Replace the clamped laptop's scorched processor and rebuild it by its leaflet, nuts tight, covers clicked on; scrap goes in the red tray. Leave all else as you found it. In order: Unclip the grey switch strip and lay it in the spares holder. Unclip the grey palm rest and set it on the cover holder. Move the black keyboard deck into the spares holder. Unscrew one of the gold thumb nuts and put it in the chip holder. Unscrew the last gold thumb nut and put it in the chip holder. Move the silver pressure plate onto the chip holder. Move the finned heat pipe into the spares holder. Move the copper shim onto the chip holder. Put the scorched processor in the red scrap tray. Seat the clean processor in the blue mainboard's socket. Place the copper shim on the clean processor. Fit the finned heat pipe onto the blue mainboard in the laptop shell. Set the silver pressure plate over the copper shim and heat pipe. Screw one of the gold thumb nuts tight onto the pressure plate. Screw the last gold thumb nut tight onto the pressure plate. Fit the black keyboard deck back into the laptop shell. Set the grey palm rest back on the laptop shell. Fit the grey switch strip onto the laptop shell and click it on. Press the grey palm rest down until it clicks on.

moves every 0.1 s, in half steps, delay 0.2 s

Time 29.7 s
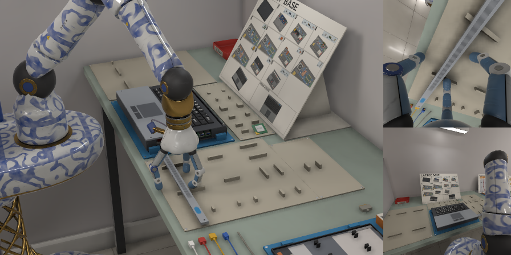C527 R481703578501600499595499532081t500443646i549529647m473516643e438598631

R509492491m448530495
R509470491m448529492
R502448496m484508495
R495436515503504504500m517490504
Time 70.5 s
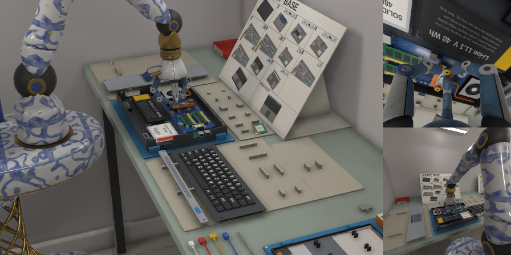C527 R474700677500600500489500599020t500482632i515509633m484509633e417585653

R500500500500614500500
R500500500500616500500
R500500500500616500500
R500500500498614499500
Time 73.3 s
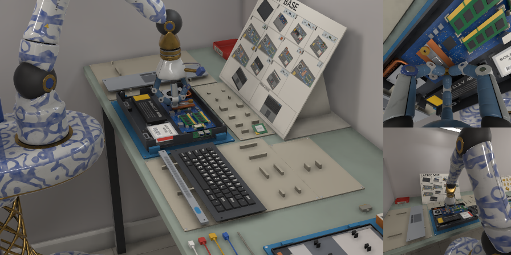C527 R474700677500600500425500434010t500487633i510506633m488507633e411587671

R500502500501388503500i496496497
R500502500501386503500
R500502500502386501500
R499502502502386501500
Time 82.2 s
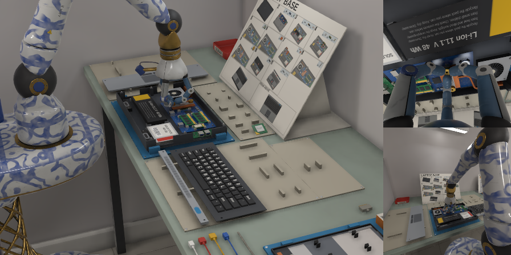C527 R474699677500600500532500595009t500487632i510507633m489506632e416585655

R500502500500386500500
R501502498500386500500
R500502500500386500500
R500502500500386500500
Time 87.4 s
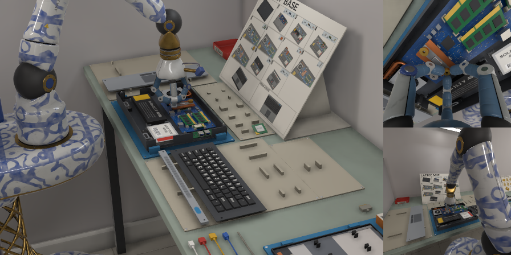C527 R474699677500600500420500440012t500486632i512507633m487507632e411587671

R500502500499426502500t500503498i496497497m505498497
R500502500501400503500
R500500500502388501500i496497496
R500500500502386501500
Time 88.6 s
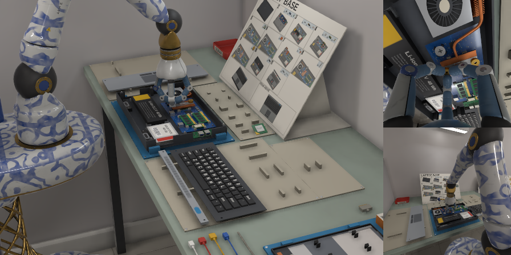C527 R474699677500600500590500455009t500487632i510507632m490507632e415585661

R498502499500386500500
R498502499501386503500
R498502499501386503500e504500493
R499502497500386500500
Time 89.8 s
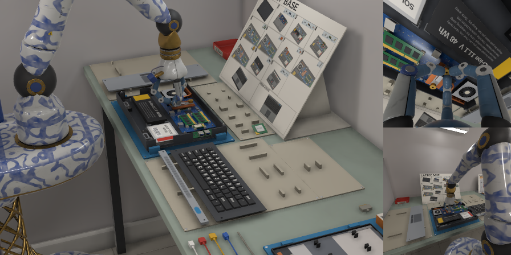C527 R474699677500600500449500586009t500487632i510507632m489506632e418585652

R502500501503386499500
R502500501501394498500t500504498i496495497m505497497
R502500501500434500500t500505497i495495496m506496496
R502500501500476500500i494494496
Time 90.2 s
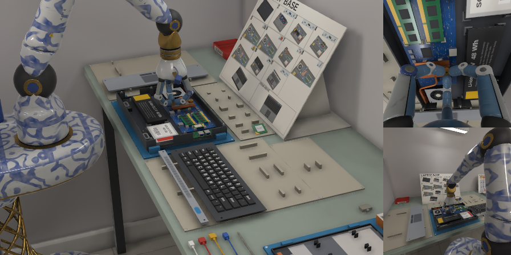C527 R474699677500600500402500518009t500487632i510507632m489506632e419585648

Rt500506497i493494495m507495495
hold
Rt500505497i494495496m506496496
Rt500502499i498498499m502498499
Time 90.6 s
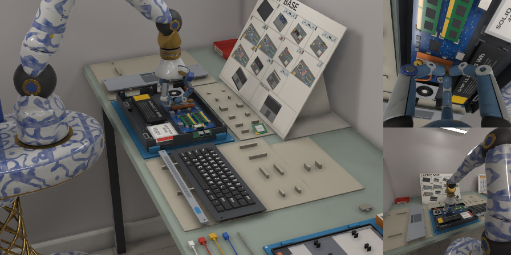C527 R474699677500600500401500488009t500487632i510507633m489507632e419586647

R500500500500506500500t500499500i501500500m499500500
R500500500500518500500t500498500i501501500m499501500
R500500500500536500500t500497500i502501500m498501500
R500500500500570500500t500497500i503502500m497502500
R500500500500600500500t500497500i504502500m496502500
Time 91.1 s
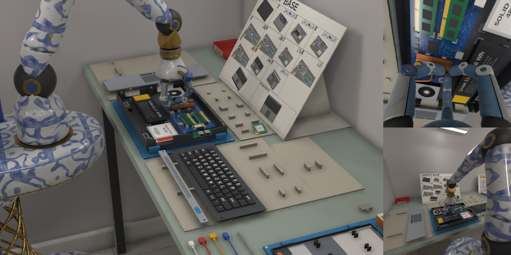C527 R474699677500600500400500497011t500486632i511507633m489507633e419585647

R500500500500612500500
R500500500499614502500
R500500500499616502500i501500500
R500502500500616500500
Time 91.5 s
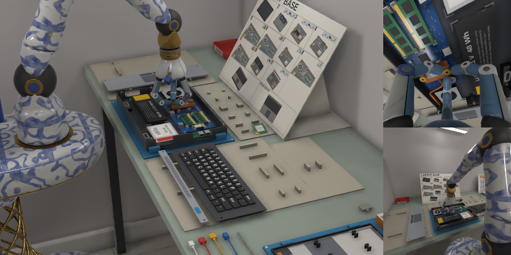C527 R474699677500600500424500564019t500483632i515509633m485509633e418585650

R501500498498616499500
R500500500498616499500
R500500500500614500500
R500500500500614500500
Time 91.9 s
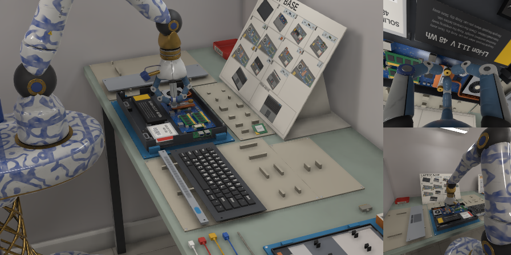C527 R474699677500600500500500600019t500482632i515509633m485509633e417585653

R500500500500616500500
R500500500500616500500
R500500500500614500500
R500500500500614500500
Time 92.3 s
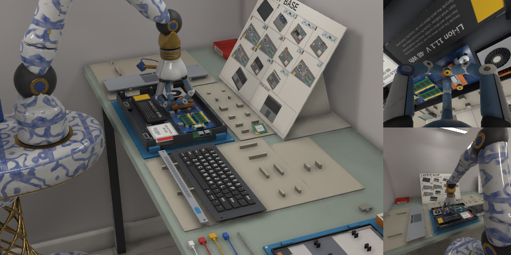C527 R474699677500600500568500573020t500482632i515509633m485509633e416585656

R500500500498616499500
R500500500498616499500
R500498500500614500500
R500498500500614500500
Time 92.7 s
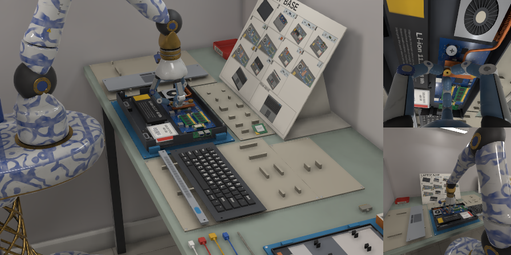C527 R474699677500600500599500485020t500482632i515509633m484509633e415585659

R500500500498616499500
R500500500498616499500
R498500499499616497500
R498500499499614497500
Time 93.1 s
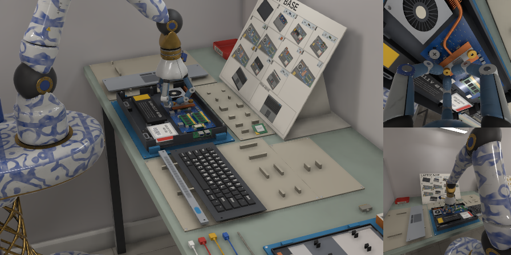C527 R474699677500600500562500421020t500482632i515509633m485509633e414586662

R500500500500614500500e491504527
R500500500500616500500
R500498500499616497500
R501500498499608497500
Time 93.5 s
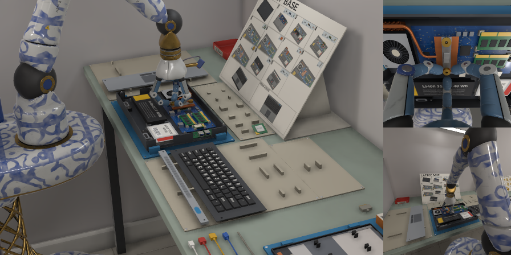C527 R474699677499600500470500405020t500482632i515509633m485509633e412586667

R500500500498566499500
R500500500500524500500
R500500500500504500500
hold
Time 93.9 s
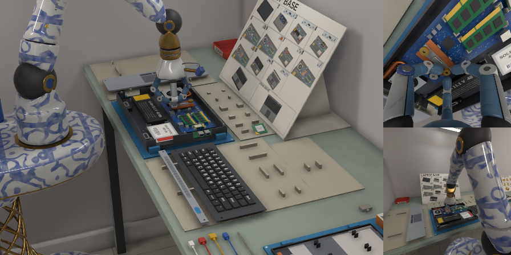C527 R474699677500600500420500440020t500482632i515509633m485509633e411587671

Rt500503500i497498500m502498500
Rt500505500i496497500m504497500
R500498500500498500500i496497500
R500498500500496500500t500504500i495497500m505498500
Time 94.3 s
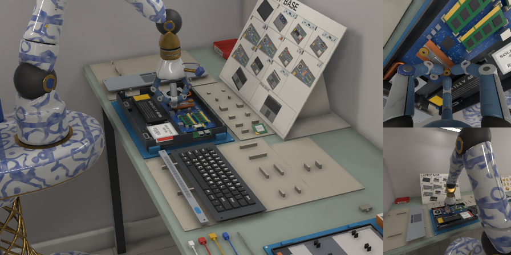C527 R474699677500600500419500441017t500484632i514508633m485508633e411587671

R500500500500490500500t500499500i495498500m505498500
R500500500500476500500t500500499i499500499m501500499
R500502500500458500500t500504498i495497496m505497496
R500502500499426502500t500504498
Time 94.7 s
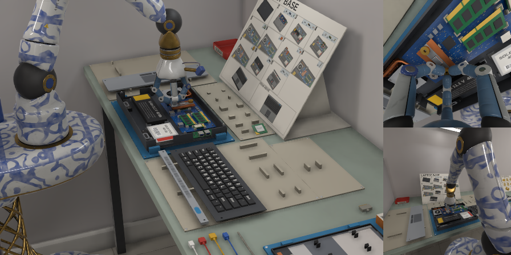C527 R474699677500600500423500436010t500486633i510506634m488506634e411587671

R500500500501400503500
R500500500502388501500
R500500500502386501500
R500500500500386500500m505498497
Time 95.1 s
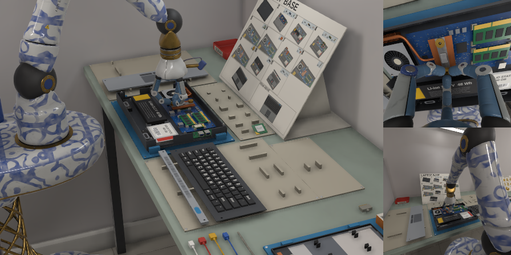C527 R474699677500600500463500407009t500487632i510506633m489506632e412587668

R500500500500386500500
R498500499501386503500
R498500499501386503500
R498500499502386501500
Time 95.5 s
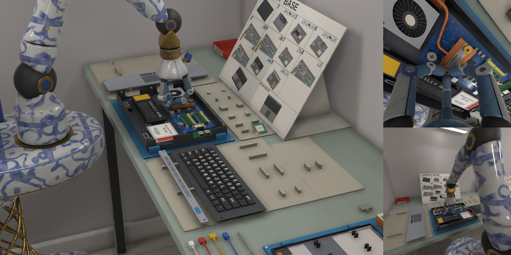C527 R474699677501600500554500416009t500487632i510506633m489506632e413586663

R498498499502386501500
R498498499500386500500t500504497i493495495m506497496
R498498499500386500500t500505497
R498498499499386502500i492494494m507496495
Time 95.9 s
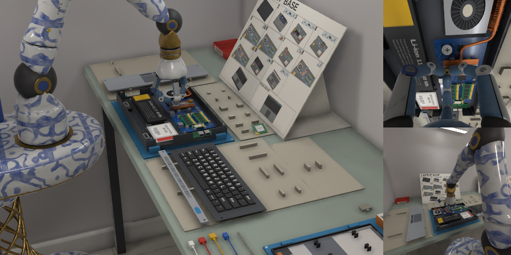C527 R474699677500600500599500486009t500488632i510507633m489506632e414585660

R500498500499386502500t500505496i491493493m508496494
R501498498502386501500t500506496i491493492m509495494
R501498498502386501500i490493491m510495493
R498498499500386500500t500507495i489492491
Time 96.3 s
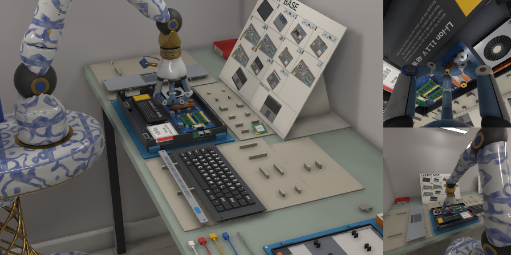C527 R474699677500600499576500566009t500488632i510507633m489506633e416585657

R500498500500386500500m511494492
R500498500502386501500t500508494i488492490
R500498500502386501500t500509494i487491489m512493491e502500492
R500498500500386500500
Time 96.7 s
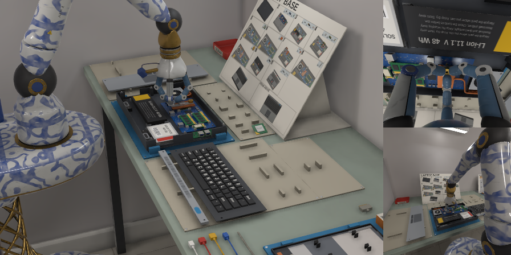C527 R474698677500600500500500600009t500488632i510507633m489506633e417585653

R500498500500386500500
R500498500500386500500
R500500500500386500500
R500500500502386501500t500510492i486491488m513493490
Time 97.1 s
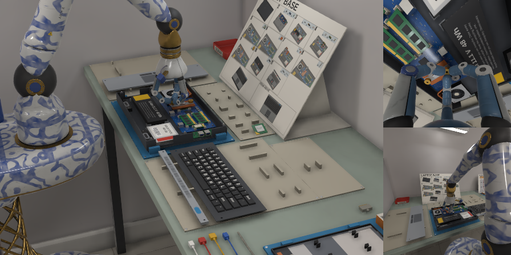C527 R474698677500600500425500566009t500488632i510507633m489506633e417585651

R500498500503394499500
R500498500501434498500
R500498500500476500500
R500500500t500508494i488492490m511494492
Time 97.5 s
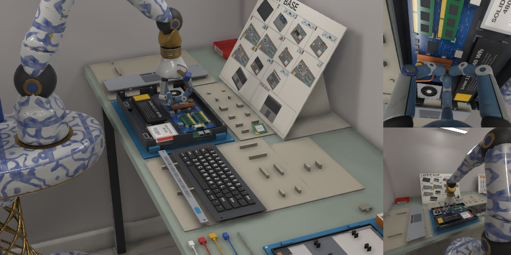C527 R474698677500600500400500493009t500488632i510507633m489506633e419585648

Rt500507495i490493492m509495494
hold
hold
R500492500
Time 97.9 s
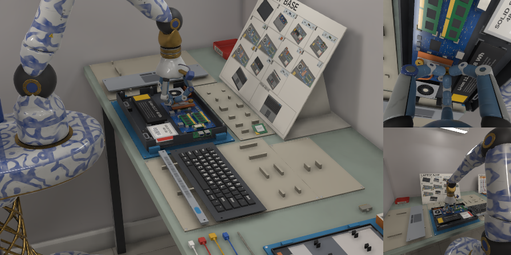C527 R474698677500600500401500488009t500488632i510507633m489506633e419585648

R502486501500502500500
R510482503500516500500
R521480506500536500500
R532486512500558500500
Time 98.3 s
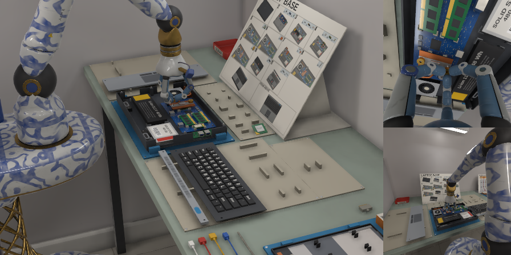C527 R474696677500600500400500491009t500488632i510507633m489506633e418585647

R543496517500574500500t500508494i489492491m510495493
R547500517500580500500t500509493i488491489m511494491
R547502517498582499500t500510492i486491488m513493490
R546500516498582499500
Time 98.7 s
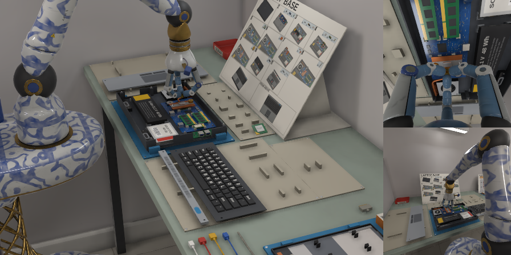C527 R482694680500600500407500536009t500488632i510507633m489506633e421586649

R547500517500582500500m513493491
R547500517500582500500
R547502517498582499500
R547502517499582497500
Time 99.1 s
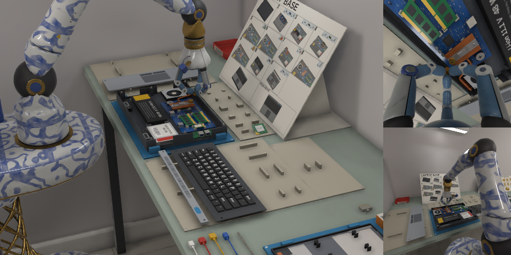C527 R492694684499600500444500583009t500488632i510507633m489506633e428591654

R546504516501580498500
R538518514500568500500
R529534510500552500500
R517536506501530498500
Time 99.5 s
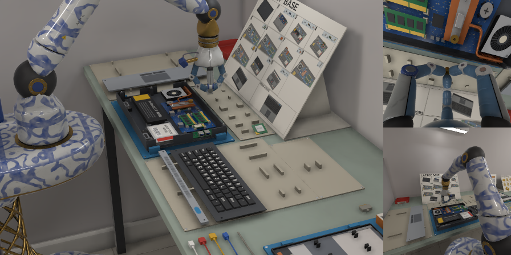C527 R502695687500600500501500600009t500488632i510507633m489506633e434596660

R504528500
R500516500t500508494i488491490m511495492
Rt500507495i490493492m509496494
hold
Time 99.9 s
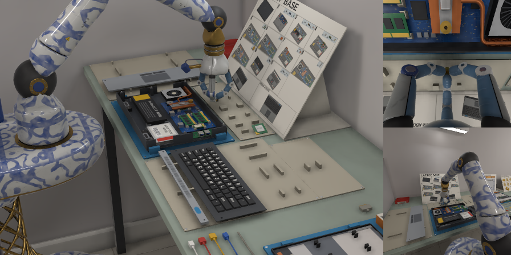C527 R505701688500600500520500598009t500488632i510507633m489506633e439601663

hold
hold
R500510500
R501520503
R501522503
